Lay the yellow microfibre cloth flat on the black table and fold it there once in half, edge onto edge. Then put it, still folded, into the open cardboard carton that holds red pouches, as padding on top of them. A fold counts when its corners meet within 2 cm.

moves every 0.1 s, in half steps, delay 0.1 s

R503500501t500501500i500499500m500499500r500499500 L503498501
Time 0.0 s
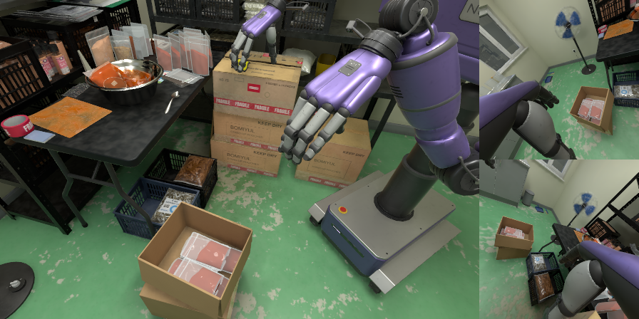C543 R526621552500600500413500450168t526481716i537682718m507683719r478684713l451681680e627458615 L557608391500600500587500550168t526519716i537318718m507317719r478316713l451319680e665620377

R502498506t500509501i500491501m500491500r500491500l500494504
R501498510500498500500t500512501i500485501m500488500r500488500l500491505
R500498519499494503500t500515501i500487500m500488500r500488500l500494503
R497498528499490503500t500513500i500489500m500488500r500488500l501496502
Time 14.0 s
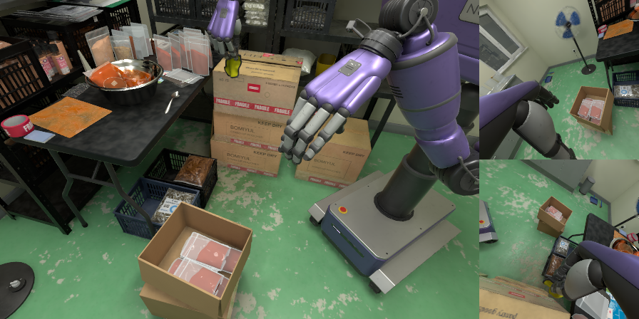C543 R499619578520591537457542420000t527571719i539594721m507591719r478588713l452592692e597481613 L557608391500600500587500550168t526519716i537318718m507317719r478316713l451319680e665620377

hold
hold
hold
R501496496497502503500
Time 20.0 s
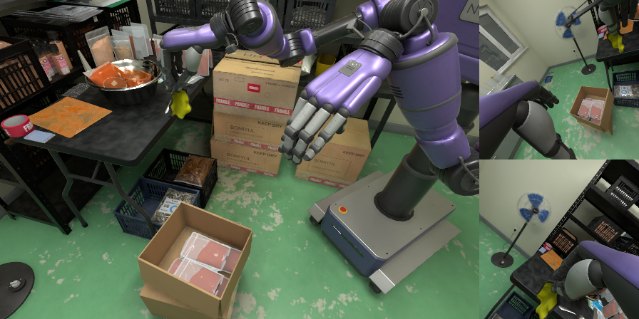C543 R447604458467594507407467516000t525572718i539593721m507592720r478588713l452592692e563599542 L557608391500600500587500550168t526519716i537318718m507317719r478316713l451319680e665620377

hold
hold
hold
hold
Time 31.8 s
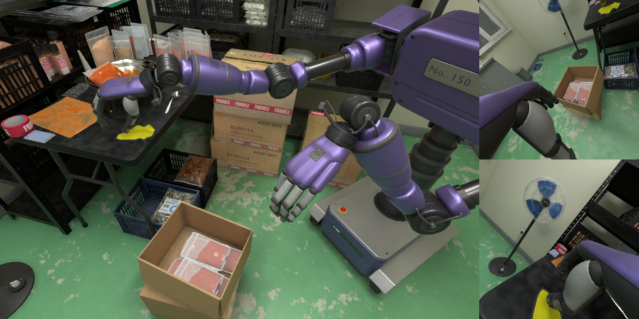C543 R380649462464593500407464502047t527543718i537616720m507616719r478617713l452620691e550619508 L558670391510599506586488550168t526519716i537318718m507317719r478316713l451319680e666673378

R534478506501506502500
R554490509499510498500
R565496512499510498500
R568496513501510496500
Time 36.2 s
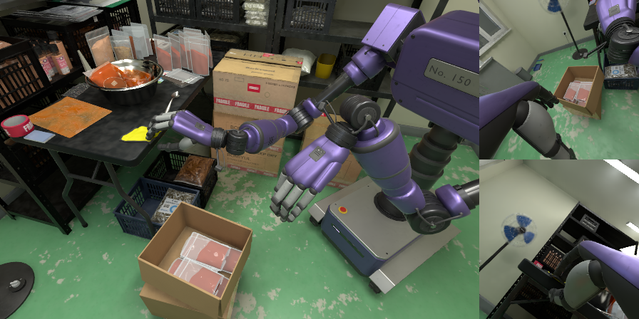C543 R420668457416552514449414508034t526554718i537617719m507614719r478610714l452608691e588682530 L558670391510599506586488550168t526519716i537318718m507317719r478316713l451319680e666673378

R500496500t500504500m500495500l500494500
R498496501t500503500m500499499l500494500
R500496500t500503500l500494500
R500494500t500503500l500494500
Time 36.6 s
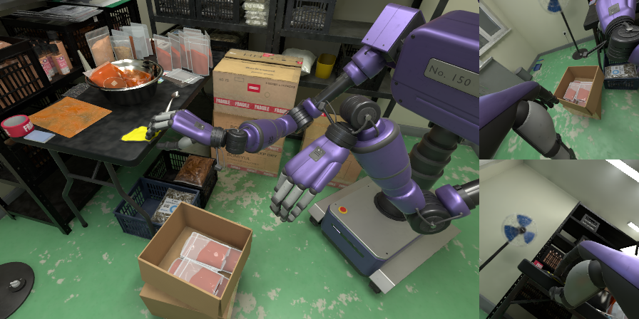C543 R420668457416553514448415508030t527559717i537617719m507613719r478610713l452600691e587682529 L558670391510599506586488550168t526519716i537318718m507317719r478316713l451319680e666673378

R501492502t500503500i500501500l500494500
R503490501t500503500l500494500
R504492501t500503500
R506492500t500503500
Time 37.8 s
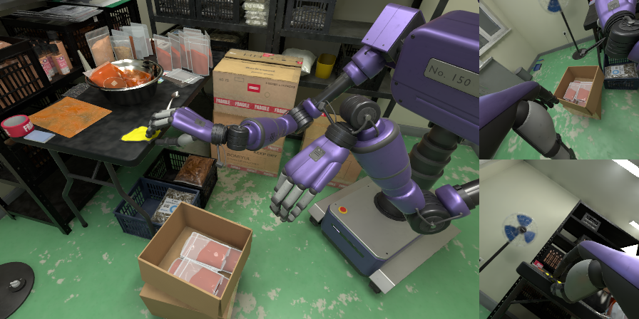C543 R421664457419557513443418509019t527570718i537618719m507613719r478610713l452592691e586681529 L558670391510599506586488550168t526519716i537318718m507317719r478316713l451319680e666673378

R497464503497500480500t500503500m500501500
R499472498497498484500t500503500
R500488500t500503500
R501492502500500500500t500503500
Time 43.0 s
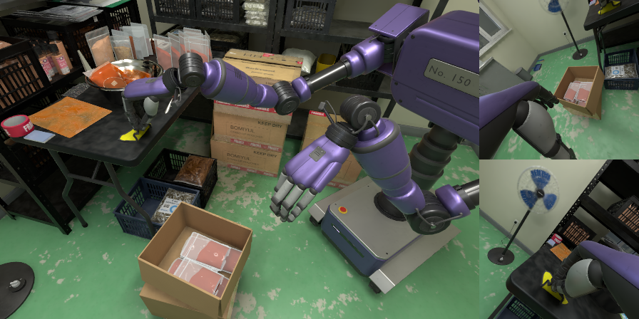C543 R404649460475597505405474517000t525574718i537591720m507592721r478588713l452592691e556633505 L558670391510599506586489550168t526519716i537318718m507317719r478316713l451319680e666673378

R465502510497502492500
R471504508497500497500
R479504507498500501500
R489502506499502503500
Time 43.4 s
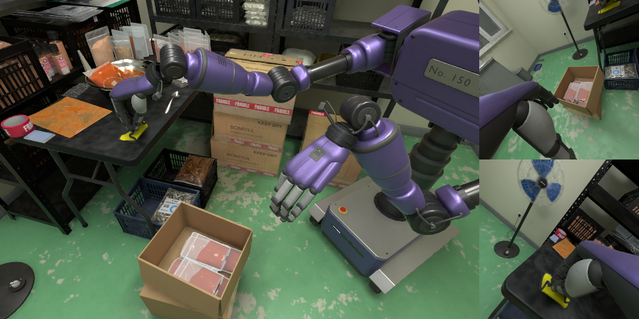C543 R397651461483599504403483518000t525574718i537591720m507592721r478588713l452592691e552618501 L558670391510599506586489550168t526519716i537318718m507317719r478316713l451319680e666673378

R497498503
hold
hold
hold
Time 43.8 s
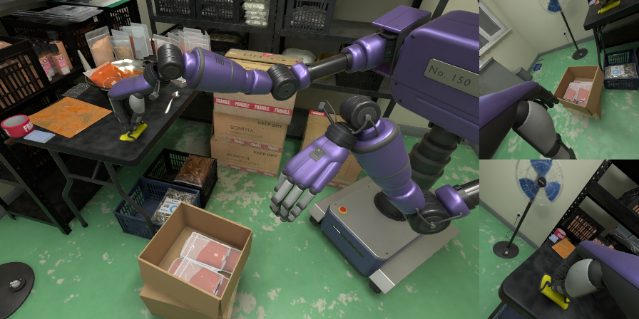C543 R396651461482598504404482519000t525574718i537591720m507592721r478588713l452592691e552618501 L558670391510599506586488550168t526519716i537318718m507317719r478316713l451319680e666673378

hold
hold
hold
R501500502499500503500
R497502503499498504500
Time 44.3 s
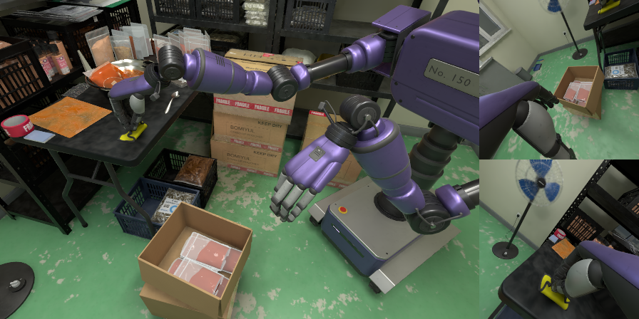C543 R396651461481598504404481519000t525574718i537591720m507592721r478588713l452592691e552619502 L558670391510599506586488550168t526519716i537318718m507317719r478316713l451319680e666673378

R491506503502498506500
R487506504500498506500
R486508503500498506500
R489512506500498506500
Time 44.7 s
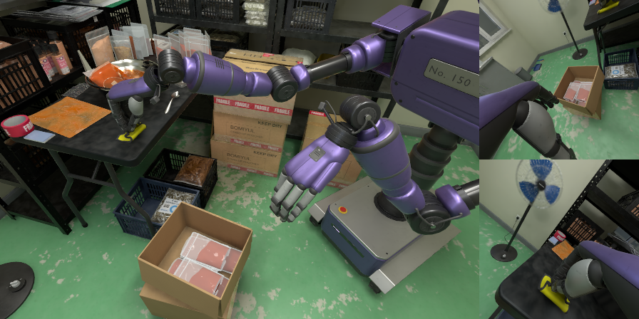C543 R392653462478597504404477517000t525574718i537591720m507592721r478588713l452592691e552619502 L558670391510599506586488550168t526519716i537318718m507317719r478316713l451319680e666673378

R491514503
R493514504499498504500
R497510503
R499504504
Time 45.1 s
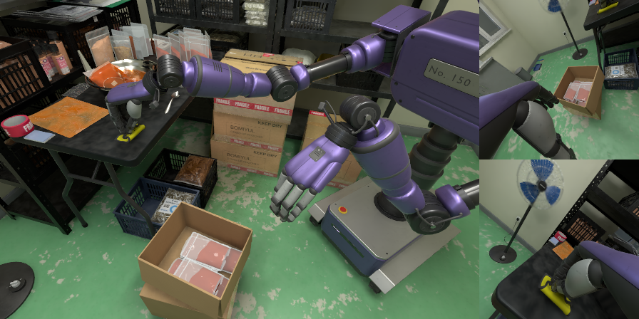C543 R389657462476597504404475516000t525574718i537591720m507592721r478588713l452592691e552620503 L558670391510599506586488550168t526519716i537318718m507317719r478316713l451319680e666673378

R501500504
R505498503501500502500
hold
hold
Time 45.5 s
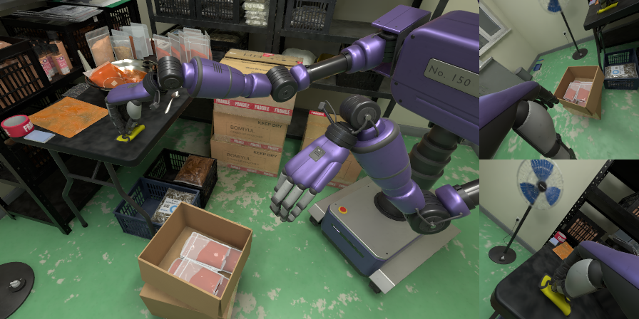C543 R389657462475597504405474516000t525574718i537591720m507592721r478588713l452592691e552620503 L558670391510599506586488550168t526519716i537318718m507317719r478316713l451319680e666673378

hold
hold
R503496501t503519493i499492497m500495497r500504500l499504501
Rt501495498i500509501m500513499r499517501l498513502
R501496502499500503500t501469500i501533501m500528501r499537502l500529502
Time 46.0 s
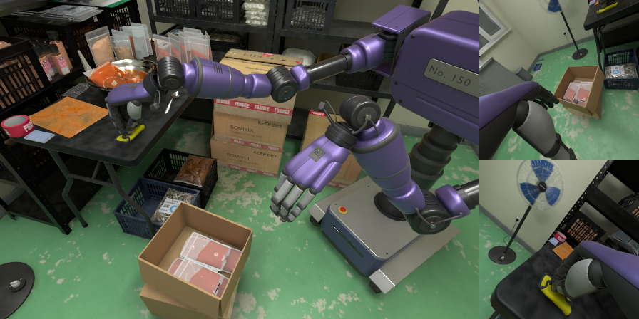C543 R388657462475597504405474516000t525575718i537592720m507593720r478591713l451594692e552619503 L558670391510599506586488550168t526519716i537318718m507317719r478316713l451319680e666673378

R499494504t501460501i501538500m500532500r500540501l501535500
R499494504501500502500t500468501i500530500m500519499r501524498l501521499
R501496502501500502500t500476500i499511499m500514499r501509498l502513498
R501500502t500483499l501508499
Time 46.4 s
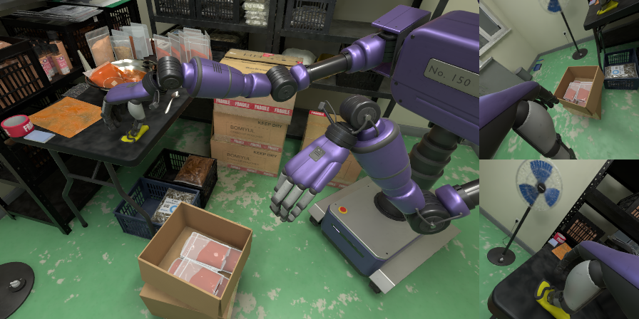C543 R387656462473596504405473515064t526538718i537632720m507625719r478632713l451630692e552619503 L558670391510599506586488550168t526519716i537318718m507317719r478316713l451319680e666673378

R499500504501500502500t500487499l500506499
R501500504t500490499
R501500504499500504500t500494500
R499494503
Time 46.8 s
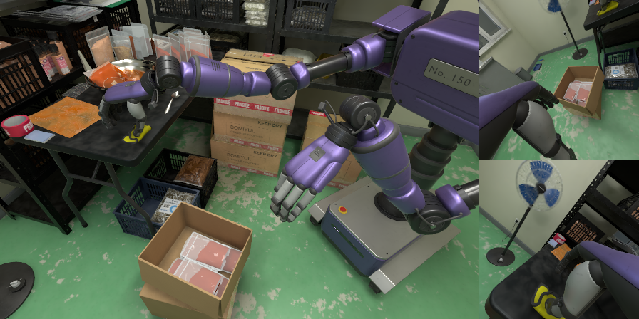C543 R386655463473596504405473515080t526526716i537632720m507632720r478633713l452637691e551618503 L558670391510599506586488550168t526519716i537318718m507317719r478316713l451319680e666673378

R499488503501500504500t500499501
R499476503502500506500t500502501
R499470504500500506500t500504501
R497464505500502506500t500506501
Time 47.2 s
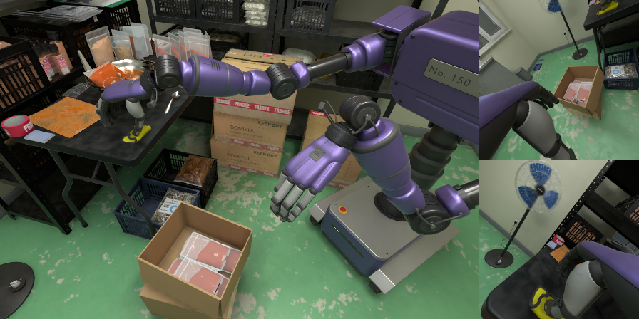C543 R384652463470595505406470515081t526525717i537632720m507633720r478633713l452637691e551617503 L558670391510599506586488550168t526519716i537318718m507317719r478316713l451319680e666673378

R499464504t500505500
R509466508t500504500
R519472513501502502500
R528480520500504500500
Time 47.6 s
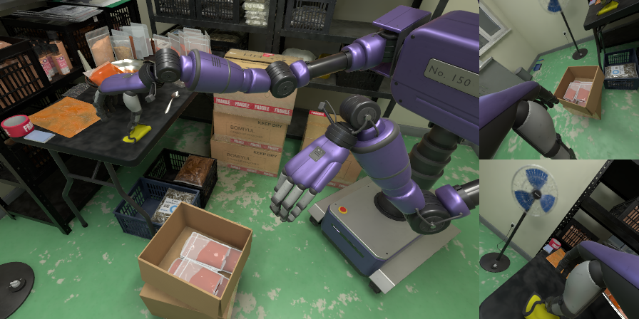C543 R384645464468595505407468516075t526531718i537632720m507633720r478633713l452637691e551618504 L558670391510599506586488550168t526519716i537318718m507317719r478316713l451319680e666673378

R537488523498506494500
R541488526497508491500
R542486526499508490500
R542486526501506489500
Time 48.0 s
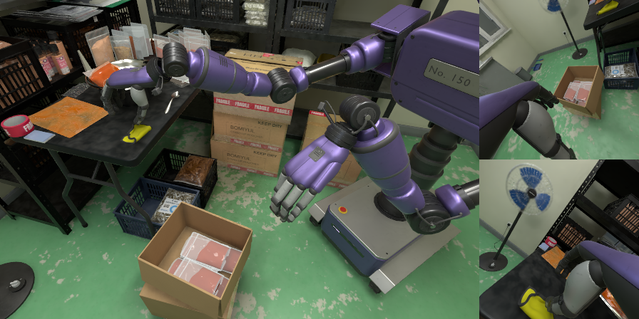C543 R392642469470595505407469521075t526531718i537632720m507633720r478633713l452637691e553626508 L558670391510599506586488550168t526519716i537318718m507317719r478316713l451319680e666673378

R538488525500506487500
R528492520501506489500e492470494
R519492513501504491500
R511494509
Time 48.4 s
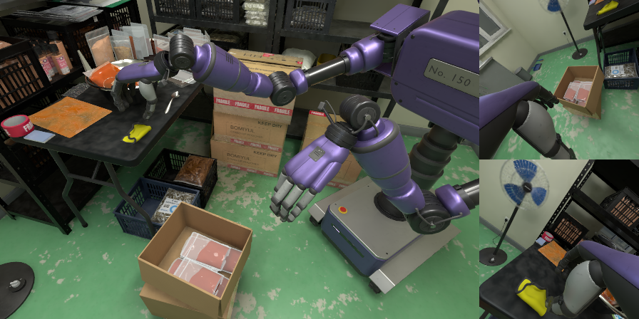C543 R400640474474596506407473525075t526531718i537632720m507633720r478633713l452637691e553628510 L558670391510599506586488550168t526519716i537318718m507317719r478316713l451319680e666673378

R505496503
hold
hold
R499502490501494502500
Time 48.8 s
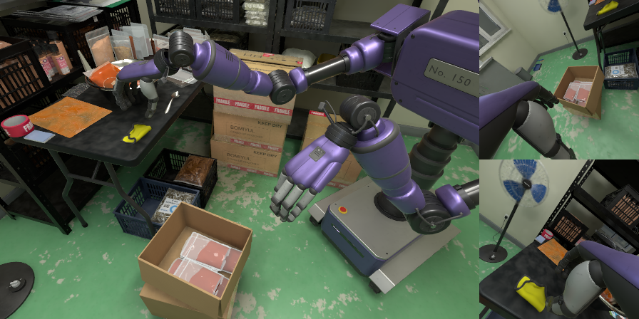C543 R400640474477597506406476525075t526531718i537632720m507633720r478633713l452637691e552627510 L558670391510599506586488550168t526519716i537318718m507317719r478316713l451319680e666673378

R493508479501488504500
R484516465500480506500
R478520453499474509500
R476522447499470511500
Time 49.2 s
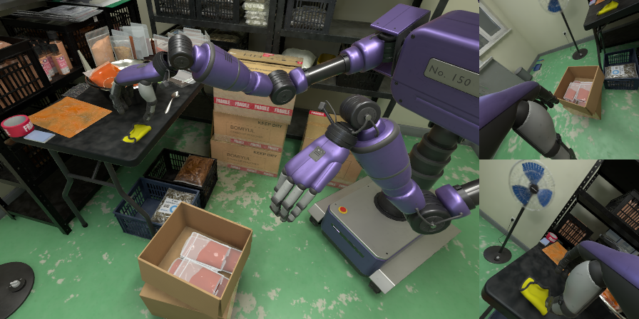C543 R397643468474596504405473514075t526531718i537632720m507633720r478633713l452637691e553627509 L558670391510599506586488550168t526519716i537318718m507317719r478316713l451319680e666673378

R476522447498470513500
R477522457498476511500
R482522470497484509500
R488522483496492508500
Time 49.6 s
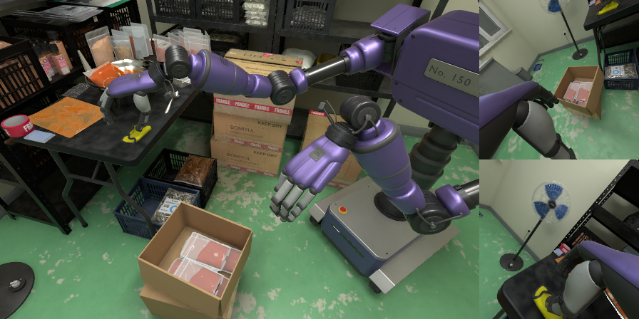C543 R391648457469595500405469494075t526531718i537632720m507633720r478633713l452637691e553627509 L558670391510599506586489550168t526519716i537318718m507317719r478316713l451319680e666673378

R492522494496496506500
R494522500
R492522503
R492518501
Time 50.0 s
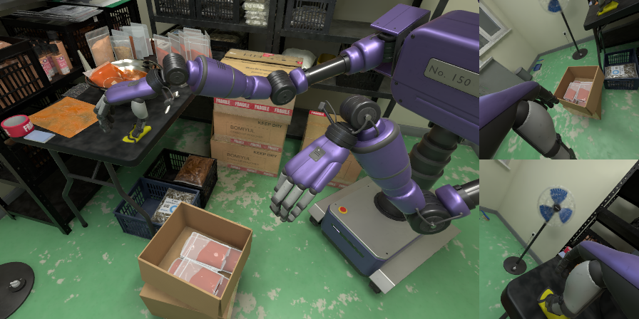C543 R388654455467594497406467491075t526531718i537632720m507633720r478633713l452637691e553627509 L558670391510599506586488550168t526519716i537318718m507317719r478316713l451319680e666673378

R489510499
R485508499
R483508499
R483508499
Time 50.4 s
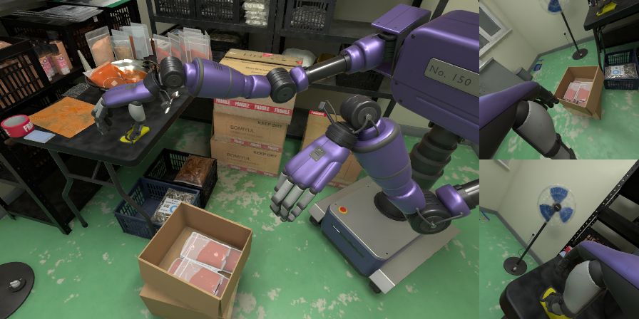C543 R384655454468595497406468491074t526532718i537632720m507633720r478633713l452637691e551620506 L558670391510599506586489550168t526519716i537318718m507317719r478316713l451319680e667673378

R485506501t501498500
R488498502
R492488503500502506500
R498472501
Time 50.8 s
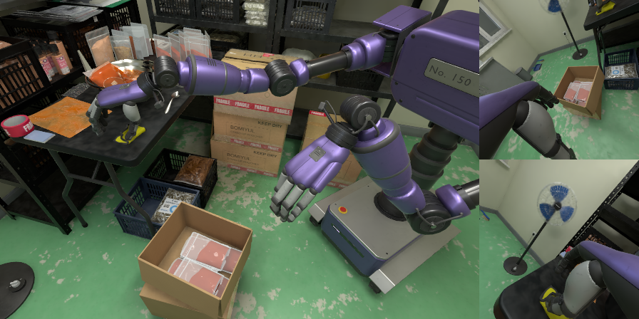C543 R380655454469595497406468491075t527531718i537632720m507633720r478633713l452637691e550611504 L558670391510599506586488550168t526519716i537318718m507317719r478316713l451319680e666673378

R505460503
R516454511499504503500
R530462521500508500500t499500500
R544478531501512496500
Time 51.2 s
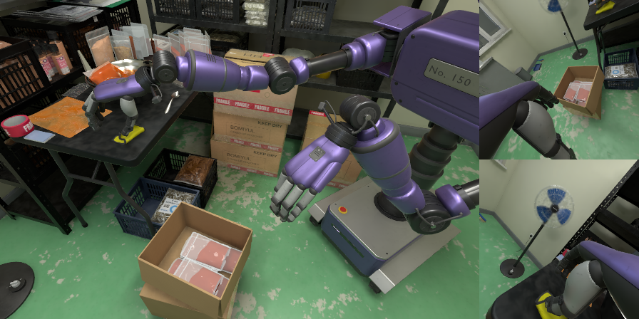C543 R381647455466594497406466494075t527531718i537632720m507633720r478633713l452637691e550616506 L558670391510599506586488550168t526519716i537318718m507317719r478316713l451319680e666673378

R553488537500514494500
R556486542499516492500
R560484545501516489500
R559482543502516487500
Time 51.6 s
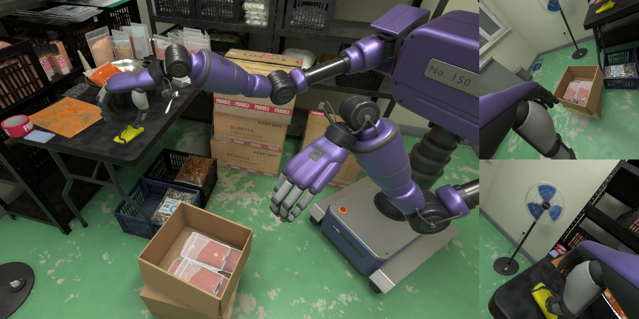C543 R393643463466594500406466506075t526531718i537632720m507633720r478633713l452637691e554632512 L558670391511599506586488549168t526519716i537318718m507317719r478316713l451319680e666673378

R556486542503516484500
R546488535503514484500
R532490525504510488500
R517494513
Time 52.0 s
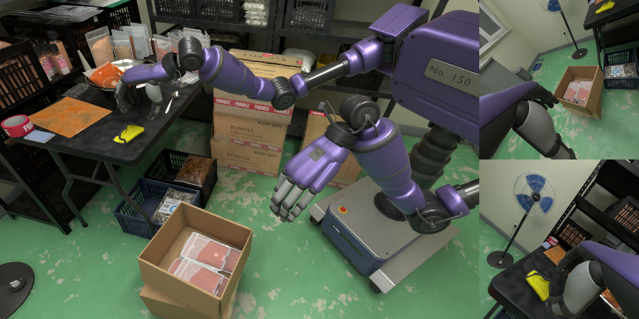C543 R405640471471596503406471516075t526531718i537632720m507633720r478633713l452637691e556637514 L558670391510599506586488550168t526519716i537318718m507317719r478316713l451319680e666673378

hold
hold
R503498501501500496500
hold
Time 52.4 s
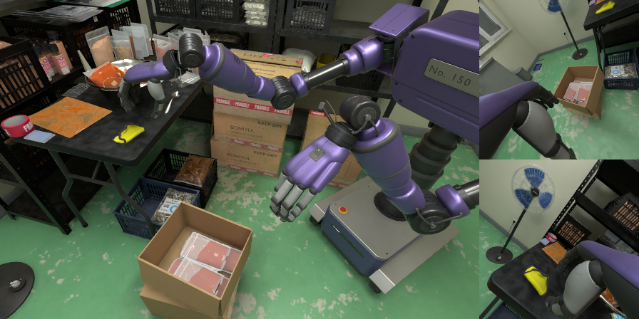C543 R406640472474596505405474517075t526531718i537632720m507633720r478633713l452637691e555635513 L558670391510599506586488550168t526519716i537318718m507317719r478316713l451319680e666673378

R503496501t500503500i500497500m500496500r500497500l500497500
R500500500500498500500t500511500i500488500m500488500r500489500l500489500
R499502498501494502500t500512500i500487500m500487500r500488500l500487500
R497502497499488503500t500511500i500487500m500487500r500488500l500488500
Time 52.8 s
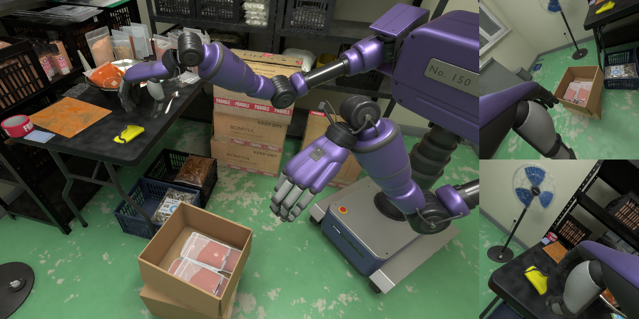C543 R406640472475597504405474516060t526538718i537624720m507624720r478625713l452629691e555635513 L558670391510599506586488550168t526519716i537318718m507317719r478316713l451319680e666673378

R494504496499486503500t500510500i500487500m500487500r500488500l500488500
R492504496499484503500t500510500i500487500m500487500r500488500l500488500
R494506494499484503500t500510500i500486499m500487499r500488500l500488500
R494506494499484503500t500511500i500493499m500493499r500490500l500494500
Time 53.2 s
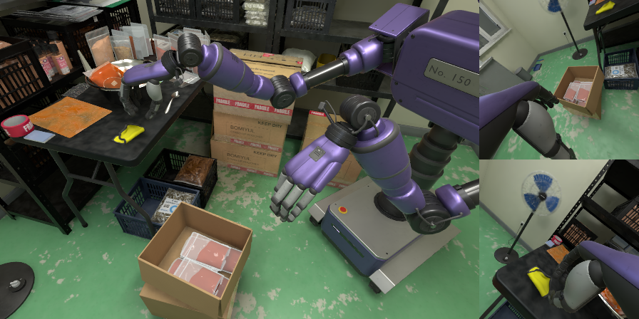C543 R404642470473596502404473504029t526551718i537607720m507607720r478610713l451612691e555636516 L558670391510599506586488550168t526519716i537318718m507317719r478316713l451319680e666673378

R494506494497484503500t500511500i500496500m500496500r500495500l500495500
R494506496497484503500t500503499i500497500m500498500r500497500l500496500
R492506496497484503500t500501500i500499500l500498500
R492506494497484503500t500503499i500498499l501499500
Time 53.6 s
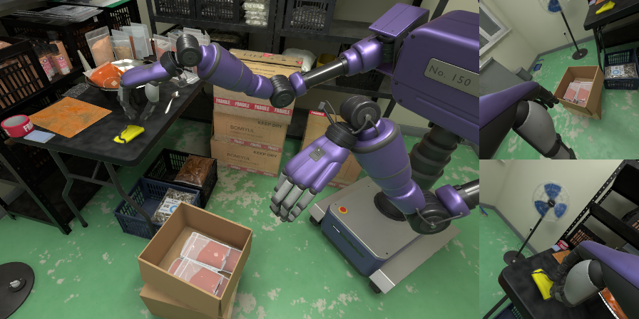C543 R402644469472596498404472492013t526561717i537599719m507600719r478602713l451605691e555636519 L558670391510599506586488550168t526519716i537318718m507317719r478316713l451319680e666673378

R494504494497486503500t501511498i500496499m500498499
R494504496497486503500t500499500i500501500m501500500
R494506496497484505500t500502500i500499500m500499500
R492508496497484505500t499497502i500503501m500501501
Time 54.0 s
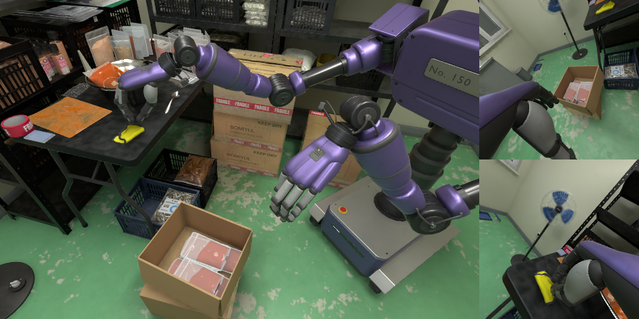C543 R400645467472596494406471481008t527565717i537598719m507599719r478601713l452605691e554636521 L558670391510599506586488550168t526519716i537318718m507317719r478316713l451319680e666673378

R492506494497484503500t500499501m500501500
R494504494497484503500
R494504496499486503500
R492506496497486503500
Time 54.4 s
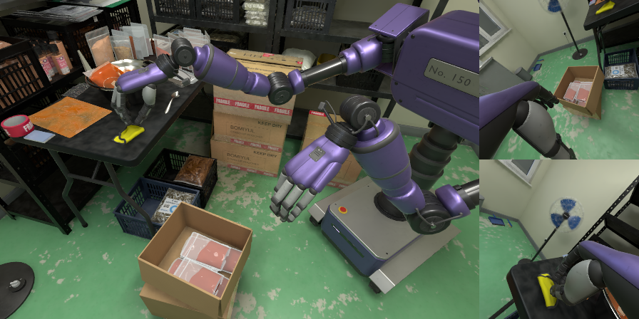C543 R398647465471595490410470468010t526564718i537600719m507600719r478601713l452605691e553634523 L558670391510599506586488550168t526519716i537318718m507317719r478316713l451319680e666673378

R492506496497486503500
R495506497497486503500
R496506495497488503500
R499512496499494503500
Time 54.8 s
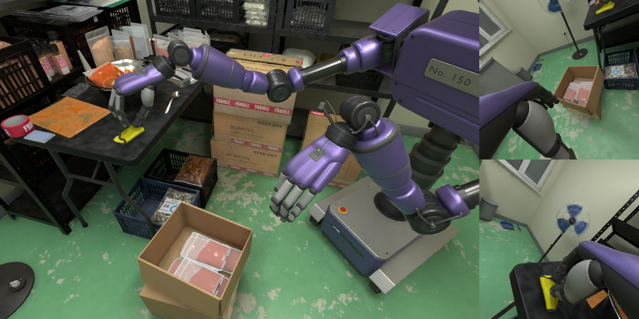C543 R396649463472595486415469459010t526564718i537600719m507600719r478601713l452605691e552632524 L558670391510599506586488550168t526519716i537318718m507317719r478316713l451319680e666673378

R499520498499498503500
R500526500
R501526502
R502522499
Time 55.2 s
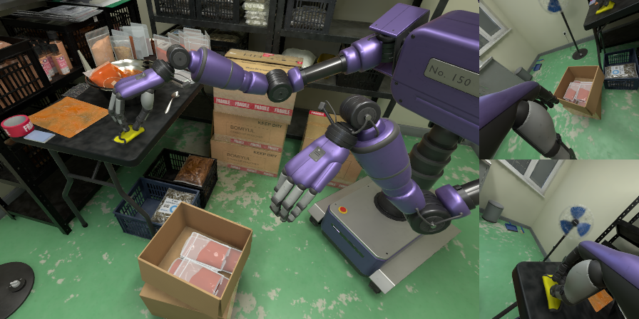C543 R395655463471595486416468457010t526564718i537600719m507600719r478601713l452605691e553634524 L558670391510599506586488550168t526519716i537318718m507317719r478316713l451319680e666673378

R502518499
R502516499
R503512501501500497500t500497500i500502500m500502500r500502500l500502500
R503508501503500495500t500486500i500511500m500511500r500511500l500511500
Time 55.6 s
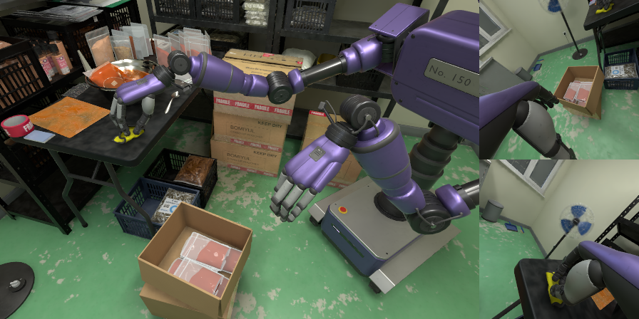C543 R395658462471595485416468457009t526565717i537600719m507600719r478601713l452605691e553635524 L558670391510599506586488550168t526519716i537318718m507317719r478316713l451319680e666673378

R503508501504500492500t500474500i500515499m500515499r500511499l501513500
R504506501505500490500t500462500i500516499m500515499r500517500l501516501
R507506502505500490500t500462501i500517501m500516501r500514500l499516500
R507510502506500492500t500468501i500512501r500513500l499512500
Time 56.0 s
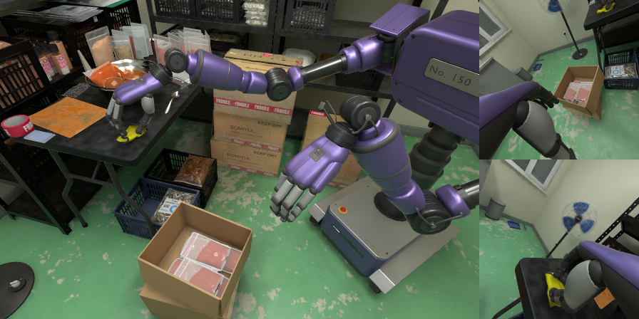C543 R395657462477597488414474456048t526544715i537618719m507618718r478619713l453623692e551626522 L559670391510599506586488550168t526519716i537318718m507317719r478316713l451319680e666673378

R506514504504502492500t500477501
R508514504504502494500i500501500m500502500
R510514505503500497500t500487502
R508514506501500497500t500492503
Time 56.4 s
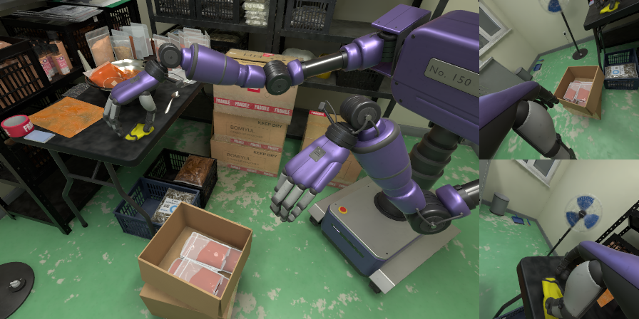C543 R396657463484598491412482455075t526526715i537627720m507627719r478628713l452631692e549619519 L559670391510599506586488550168t526519716i537318718m507317719r478316713l451319680e666673378

R508514506501500497500t501496503
R508514506502500499500t500497502
R510514505502500499500t500498502
R508514506501500497500t500499501
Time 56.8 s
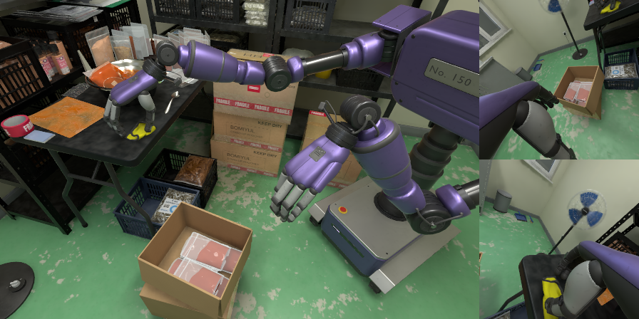C543 R397657463488599493412486455072t526529718i537627720m507627719r478628713l452631692e548615518 L558670391510599506586488550168t526519716i537318718m507317719r478316713l451319680e666673378

R508514506t500499501
R510512505500502500500t500499501
R508512506500502500500t500499500
R508512506502500499500t500498500
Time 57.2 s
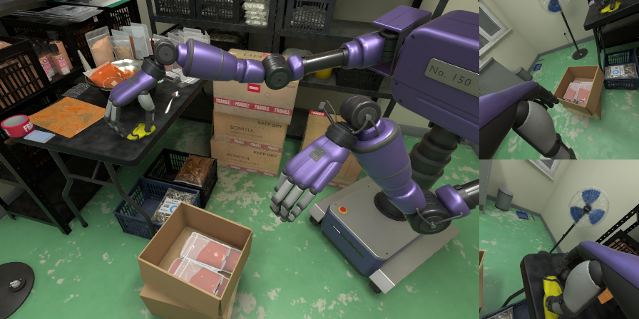C543 R397658464491599495411489455067t526534719i537627720m507627719r478628713l452631692e547612517 L558670391510599506586488550168t526519716i537318718m507317719r478316713l451319680e666673378

R510512505t500499500
R510510505500500500500t500498500
R510510505
R508508504t500497500
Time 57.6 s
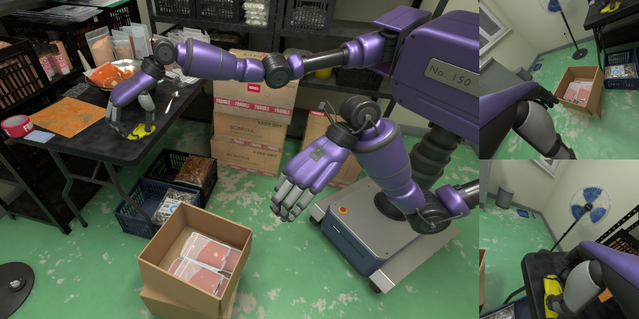C543 R398658464493600496411492455064t526536718i537627720m507627719r478628713l452631692e547611517 L558670391510599506586488550168t526519716i537318718m507317719r478316713l451319680e666673378

R508504504
R508494504499500503500
R508480506496500506500
R508468506494500508500
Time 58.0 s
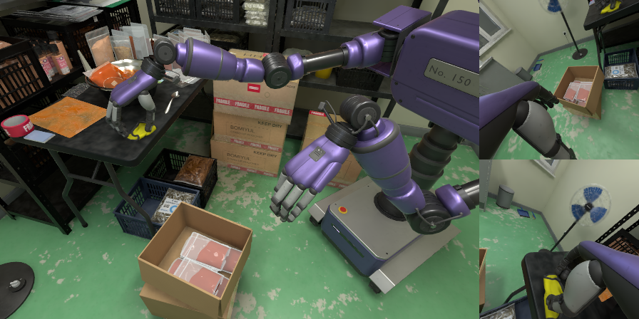C543 R399657464492600496411491455066t526535718i537627720m507627719r478628713l452631692e548615518 L558670391510599506586488550168t526519716i537318718m507317719r478316713l451319680e666673378

R506460504495500510500t500501500
R506460504496504508500t500502500
R510466505497510503500
R515472506499520503500t500502500
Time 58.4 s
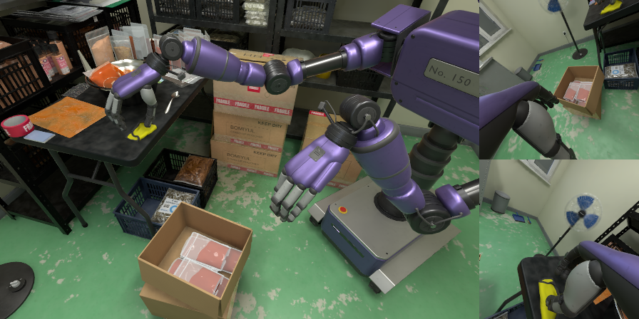C543 R399649465484598493411482458065t526535718i537627720m507627719r478628713l452631692e549623522 L558670391510599506586488550168t526519716i537318718m507317719r478316713l451319680e666673378

R520476504499530503500
R522478503499532503500e506514485
R523478505501532502500
R522478508502534499500
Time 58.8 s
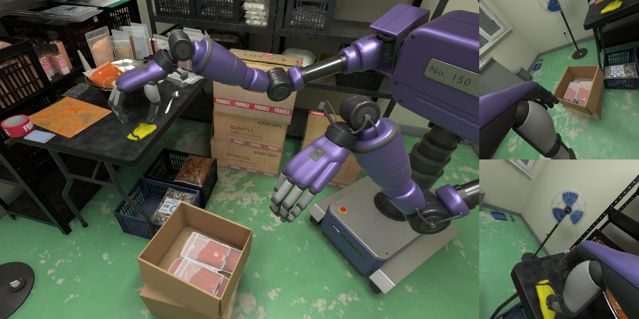C543 R403644466478597495405477480064t526537718i537627720m507627719r478628713l452631692e553633522 L558670391510599506586488550168t526519716i537318718m507317719r478316713l451319680e666673378

R522478503502532499500
R518482502502526499500
R514486504502520499500
R509490501504510499500
